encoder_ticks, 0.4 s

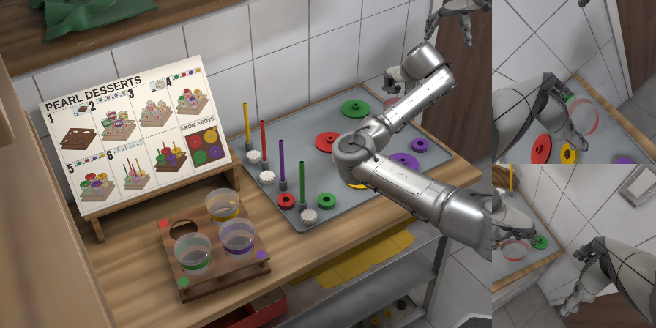R joints 73 68 -41 86 -97 80 -167, 675 -273 246, 0 0 -100, 94 34 0, 104, tips 9 -10 133, 25 112 135, 6 113 135, -11 113 131. L joints 77 23 -61 99 46 -90 69, 673 -90 114, 0 1 -100, -97 25 0, 68, tips 9 7 133, 17 -109 135, 7 -47 80, -11 -43 71. Torso joints 579. Base. Camera -221 953 1112, 64 -36 -68, -55 -83 -8
2884,2825,1583,3029,945,2955,150,104,9,-10,133,25,112,135,6,113,135,-11,113,131,2929,2310,1357,3172,2571,1028,2834,68,9,7,133,17,-109,135,7,-47,80,-11,-43,71,579,0,0,2048

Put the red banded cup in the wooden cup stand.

2885,2825,1583,3029,945,2956,150,104,9,-10,133,25,112,135,7,113,135,-11,113,131,2918,2311,1341,3173,2558,1044,2842,68,10,7,133,17,-109,135,7,-47,80,-11,-43,70,578,0,0,2048
